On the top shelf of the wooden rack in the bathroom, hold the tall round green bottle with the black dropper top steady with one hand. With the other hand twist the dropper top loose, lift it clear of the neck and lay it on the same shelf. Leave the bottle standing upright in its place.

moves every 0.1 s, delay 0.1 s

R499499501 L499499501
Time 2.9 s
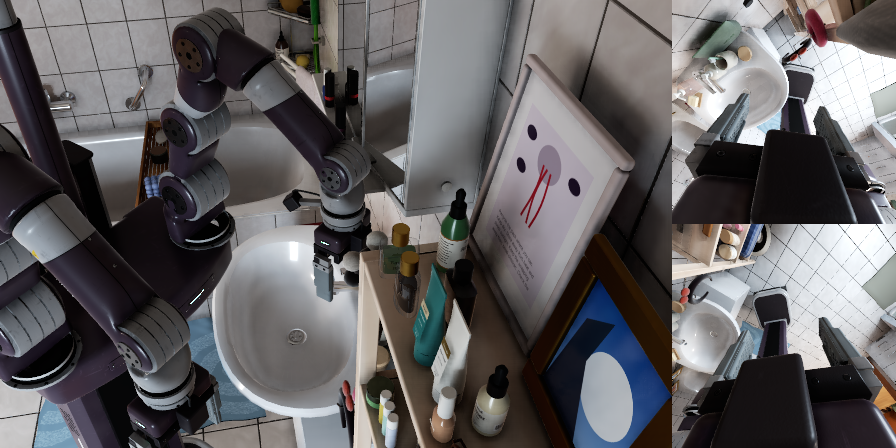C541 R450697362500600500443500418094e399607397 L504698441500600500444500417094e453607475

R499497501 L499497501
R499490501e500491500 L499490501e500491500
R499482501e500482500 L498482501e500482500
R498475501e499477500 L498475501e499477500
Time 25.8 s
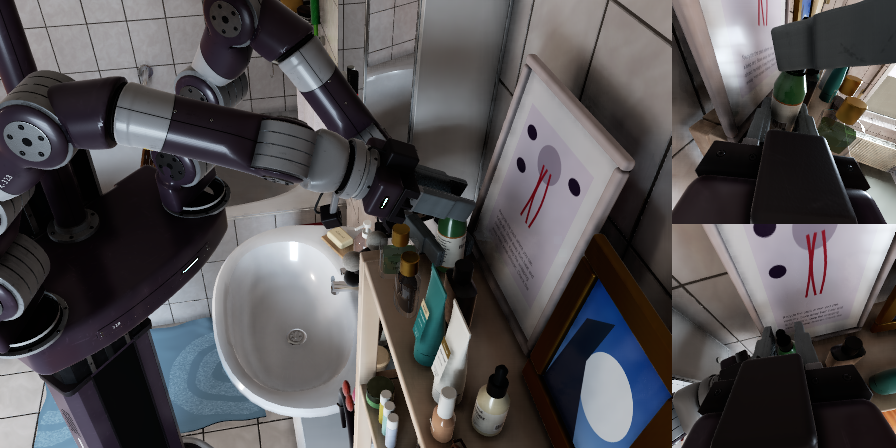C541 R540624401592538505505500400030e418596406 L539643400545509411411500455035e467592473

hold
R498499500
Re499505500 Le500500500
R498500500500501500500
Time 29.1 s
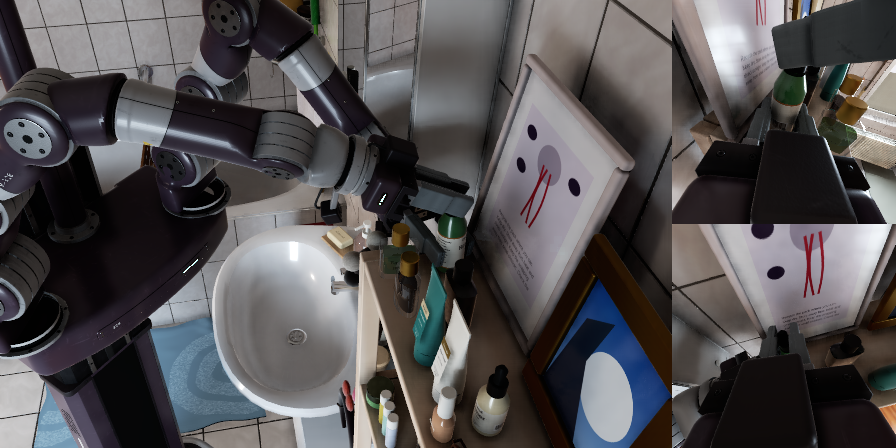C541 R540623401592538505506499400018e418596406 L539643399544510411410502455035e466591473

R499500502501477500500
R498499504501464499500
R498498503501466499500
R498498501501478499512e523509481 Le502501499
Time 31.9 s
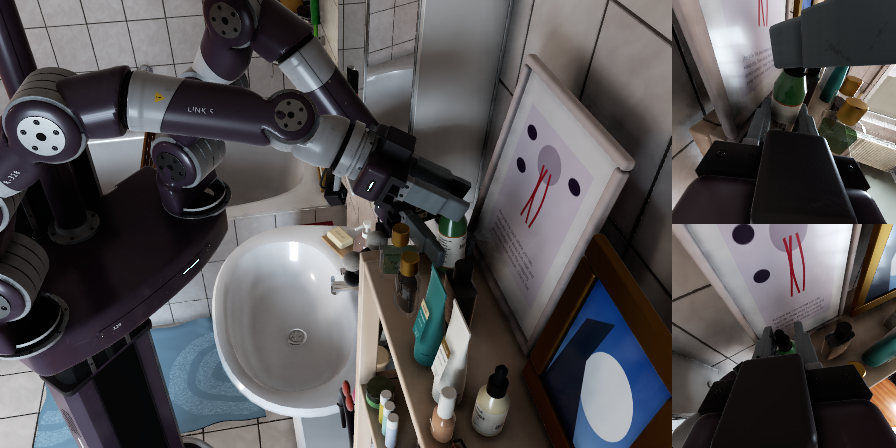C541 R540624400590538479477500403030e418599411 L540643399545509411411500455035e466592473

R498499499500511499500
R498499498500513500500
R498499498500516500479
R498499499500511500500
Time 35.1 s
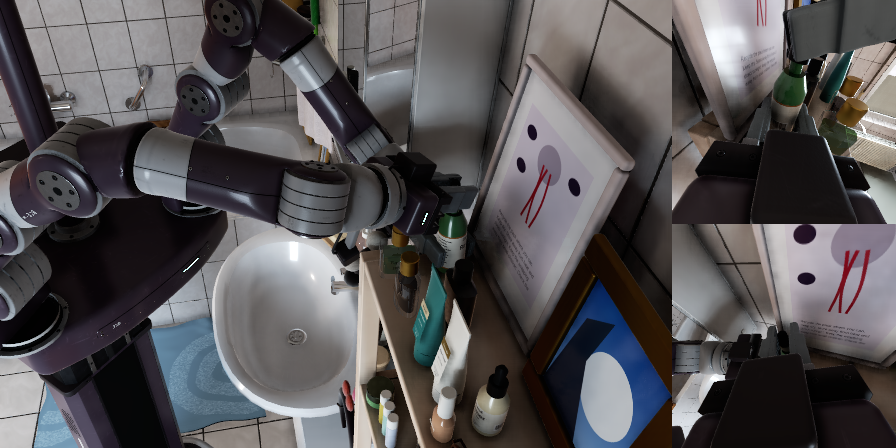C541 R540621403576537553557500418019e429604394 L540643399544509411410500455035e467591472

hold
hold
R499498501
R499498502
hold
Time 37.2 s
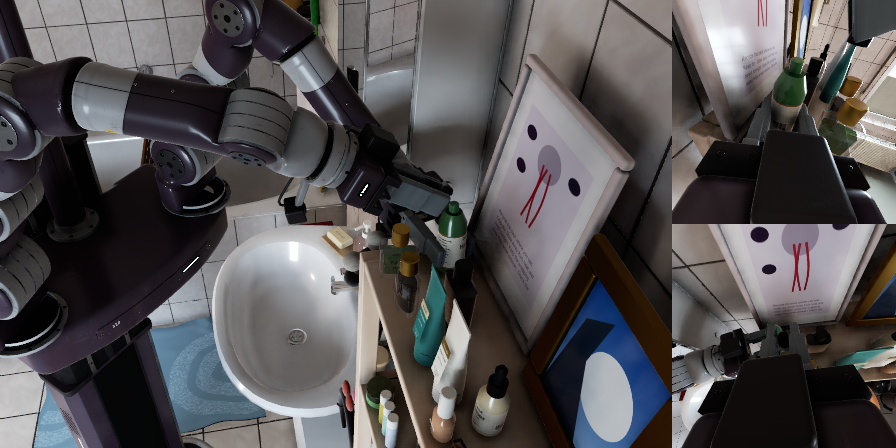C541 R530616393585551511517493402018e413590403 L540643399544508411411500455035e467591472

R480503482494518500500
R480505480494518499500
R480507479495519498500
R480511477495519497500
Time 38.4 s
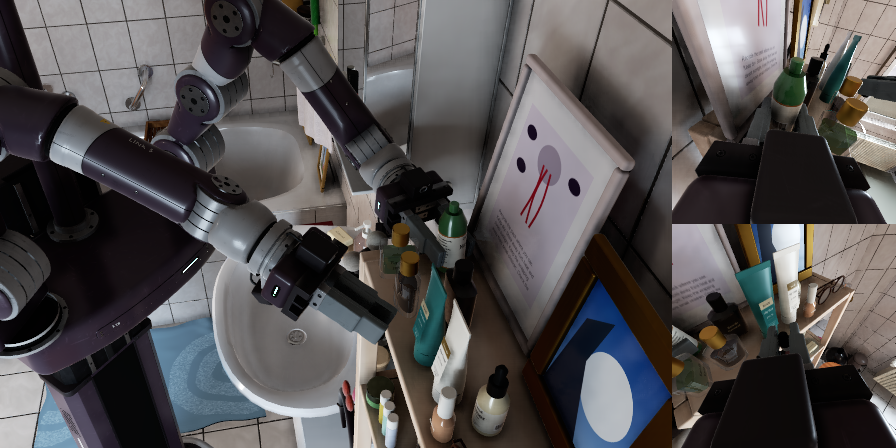C541 R515638361583534455456490411018e403595404 L540643399545509411411500455035e467592472

R513512486506498499500e515515490
R509507492504499500500e512508492
R504503496
hold
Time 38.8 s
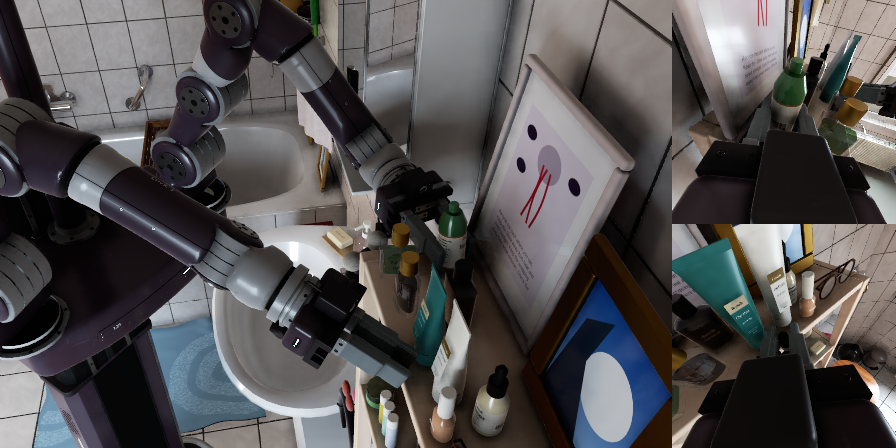C541 R520645354584537461458499409018e409602400 L540643399545509411411500455035e466592473

hold
hold
R500499500
R502499500
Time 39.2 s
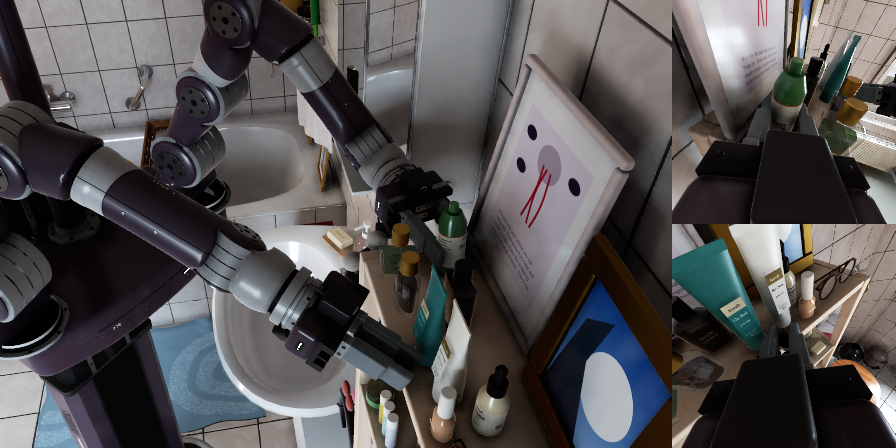C541 R521645354584537461458499409018e410602400 L540643399545509411411500455035e467592473

R504499499
R504500499
R504499499
R504499499
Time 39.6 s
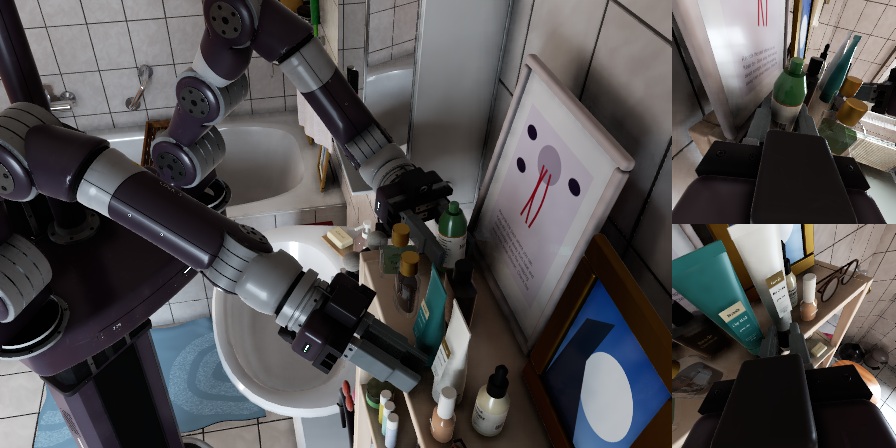C541 R523646353584537461458499409018e411602399 L540643399545509411411500455035e466592473

R503500500
R501502500
R499503500
R499503500
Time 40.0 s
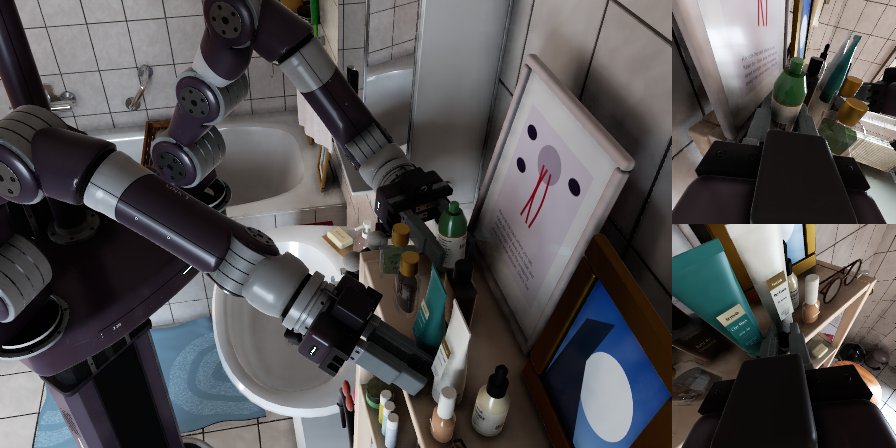C541 R524646353584537461458499409018e413603398 L540643399545509411411500455035e466592473

R499499500 L499499500
hold
hold
hold
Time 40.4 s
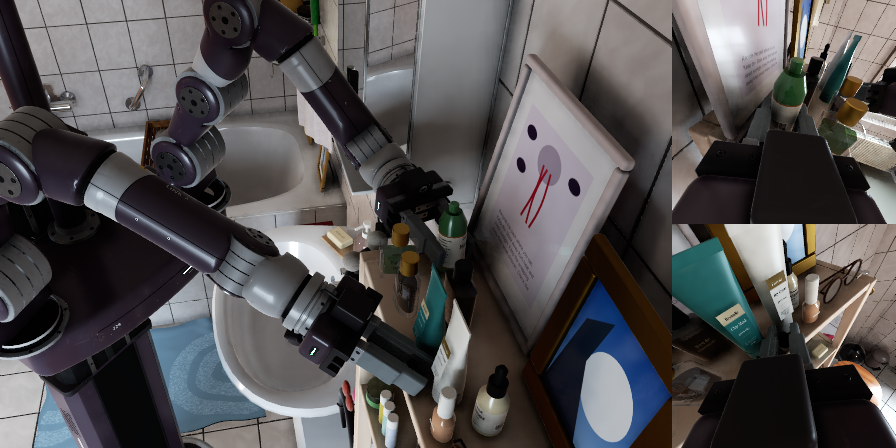C541 R524646353584537461458499409018e413603398 L540643399544509411411500455035e466592473

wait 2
R498499500500500500510 L498499501500500500510
R498499500500500500508 L498499501500500500507
hold
R495498503 L497498504
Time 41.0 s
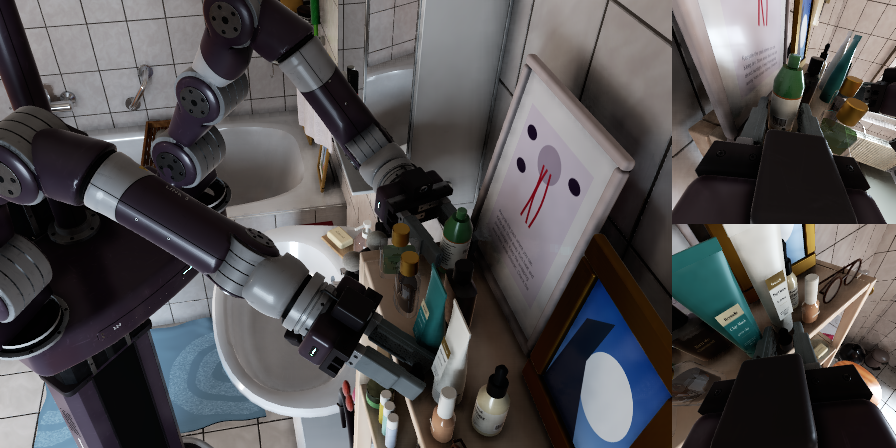C541 R524646353584537461458499409026e413603398 L540643399545509411411500455042e466592473

R490496505 L494497508
R483493508 L490495516
R475490511 L487492523
R468490514 L481491530
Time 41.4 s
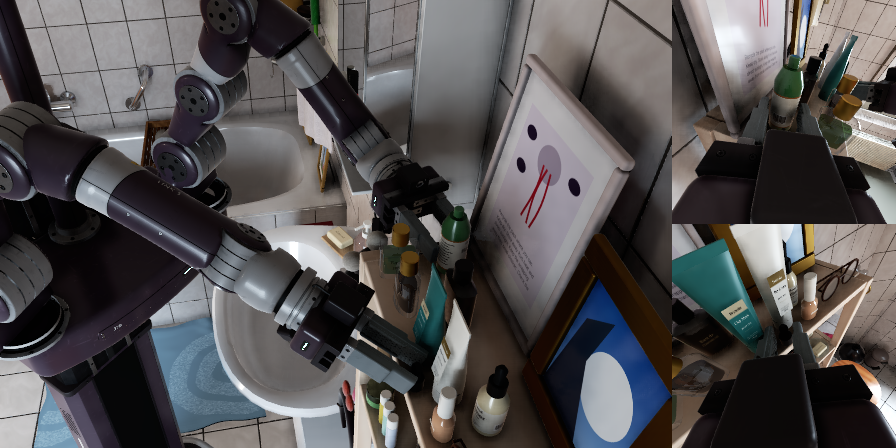C541 R521645354584537461458499409026e409602400 L538642403545509411411500455042e464590475

R464490516501500500519 L476489533
R463491517 L472489533
R466493515500500500500 L470490530
R473496512 L474493523
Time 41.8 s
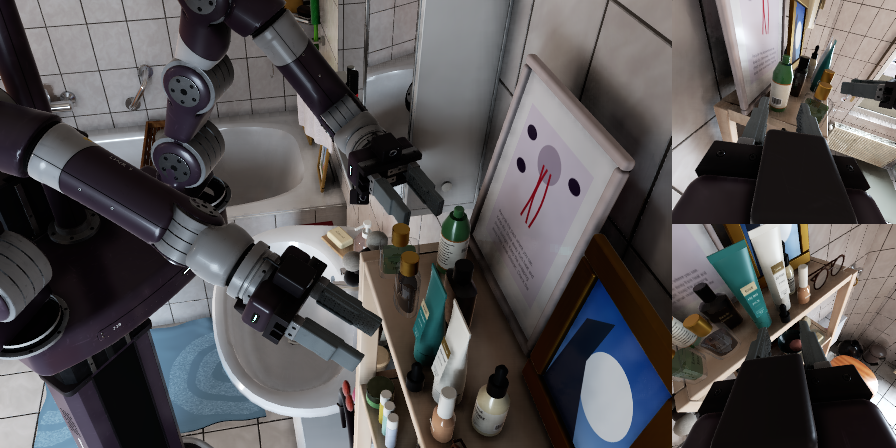C541 R507641361584537461458500409045e395598405 L528638416545509411411500455042e454586482

R480499509 L482496516
R489500504 L490498509
hold
hold
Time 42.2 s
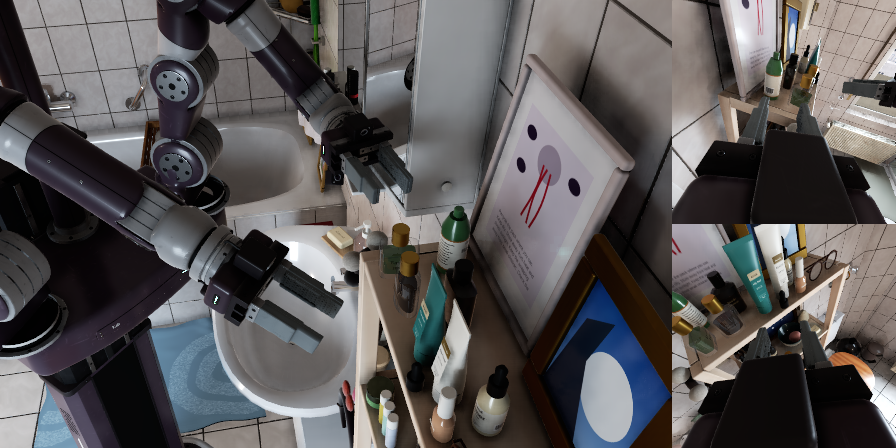C541 R498640365584537461458500409045e388592408 L520636424545509411411500455042e445584486

hold
hold
hold
L498499501
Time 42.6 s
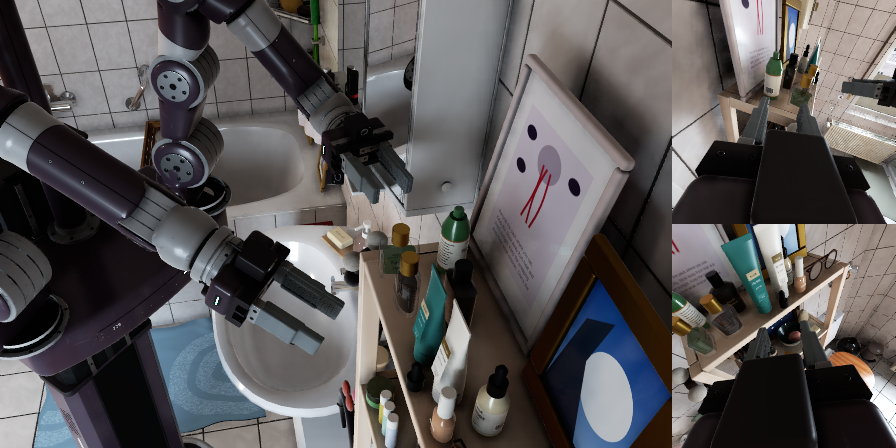C541 R498640365584537461458500409045e388591408 L520636424544509411411500455042e445584486

R498500500 L498499502
hold
hold
hold
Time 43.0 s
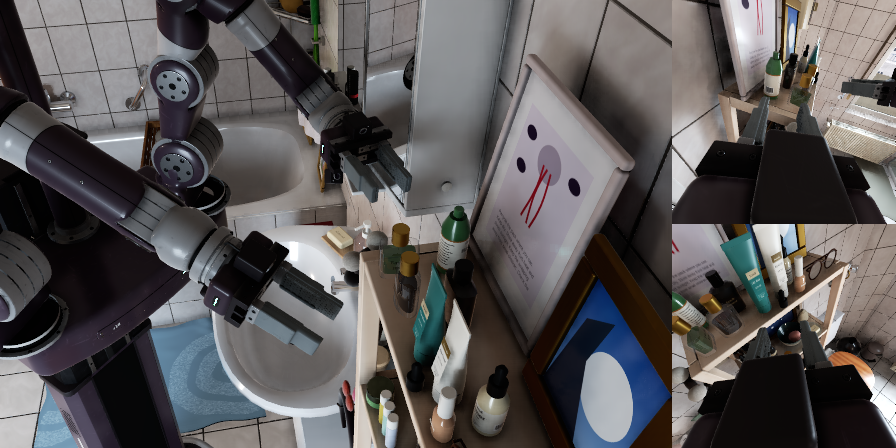C541 R498640365584537461458500409045e388591408 L520636424544509411411500455042e444584486

hold
hold
hold
hold
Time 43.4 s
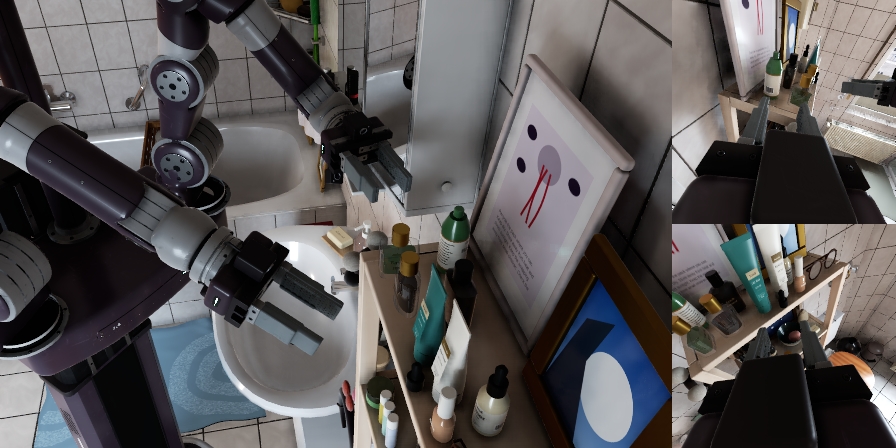C541 R498640365584537461458500409045e388591408 L520636424544509411411500455042e445584486

hold
hold
hold
hold
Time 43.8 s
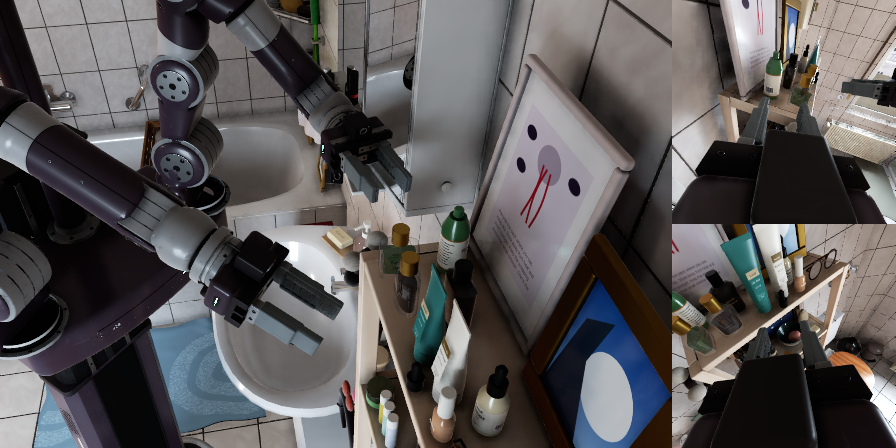C541 R498640365584537461458500409045e388591408 L520636424544509411411500455042e445584486

done
